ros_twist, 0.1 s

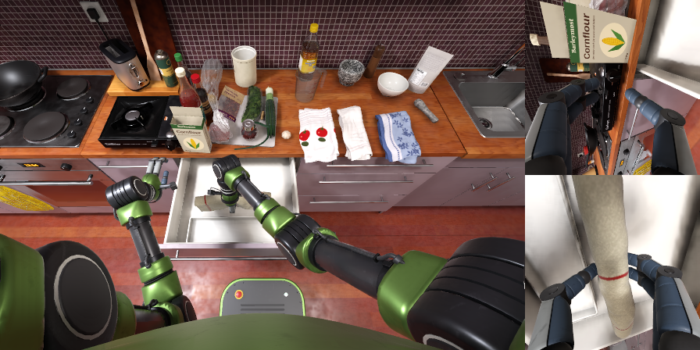R 486 120 841, 26 0 -97, 97 0 26, 33, tips 0 -26 145, 12 23 147, -12 25 147. L 532 359 1014, 91 0 -41, -41 0 -91, 36, tips 0 27 145, 12 -26 146, -12 -27 147. Base. Head 0 60. Camera 99 2 1719, 50 0 -87, 0 -100 0

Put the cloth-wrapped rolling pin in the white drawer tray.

right_twist: {linear: {x: 0.001, y: 0.000, z: -0.086}, angular: {x: 0.00, y: 0.00, z: 0.00}}
right_gripper: {position: 0.018}
right_thumb: {thumb_x: 0.000, thumb_y: 0.000, thumb_z: 0.000}
right_index: {index_x: 0.000, index_y: 0.000, index_z: 0.000}
right_middle: {middle_x: 0.000, middle_y: 0.000, middle_z: 0.000}
left_twist: {linear: {x: 0.001, y: 0.000, z: -0.087}, angular: {x: 0.00, y: 0.00, z: 0.00}}
left_gripper: {position: 0.036}
left_thumb: {thumb_x: 0.000, thumb_y: 0.000, thumb_z: 0.000}
left_index: {index_x: 0.000, index_y: 0.000, index_z: 0.000}
left_middle: {middle_x: 0.000, middle_y: 0.000, middle_z: 0.000}
cmd_vel: {linear: {x: 0.000, y: 0.000}, angular: {z: 0.00}}
head: {pan: 0.00, tilt: 0.00}
